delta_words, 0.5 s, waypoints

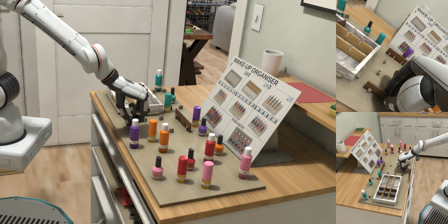R -83 616 1302, 6 100 3, 93 -7 35, 3, tips 21 53 177, 34 76 178, 9 77 178, -14 57 93, -31 55 84. Camera 668, 3 40 92, 100 -8 0

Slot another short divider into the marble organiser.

R up 20 close 3t501511497i499496498m499493497r500500493l501502493
